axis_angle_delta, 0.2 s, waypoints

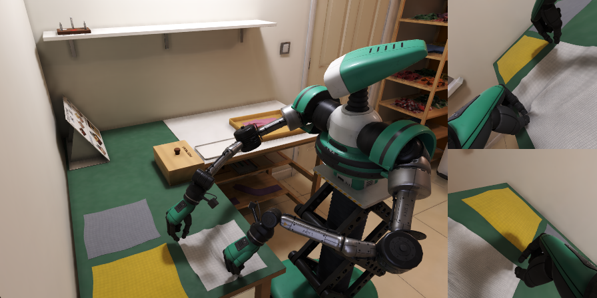R 677 -77 34, 0 0 -100, 99 12 0, 1, tips 15 35 124, 16 58 125, 6 44 74, -10 40 66, -21 39 60. L 561 121 21, 0 1 -100, -99 12 0, 0, tips 15 -39 124, 17 -53 125, 7 -45 63, -10 -43 56, -22 -42 51. Base. Camera 875 731 815, -36 -81 -47, -91 41 0

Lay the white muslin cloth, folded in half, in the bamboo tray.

right position: -1.5 -0.1 0.7; rotation: 0.17 0.99 -0.02 0.1; gripper: 2.0; thumb: 0.0 -1.5 0.0; index: -0.1 1.5 0.0; middle: 0.0 0.0 0.0; ring: 0.0 0.0 0.0; little: 0.0 0.0 0.0
left position: 0.0 0.0 0.0; thumb: 0.1 -1.7 -0.6; index: 0.3 1.5 -0.7; middle: 0.0 0.0 0.1; ring: -0.1 0.0 0.0; little: 0.1 0.1 0.1
base: 0.0 0.0 0.0
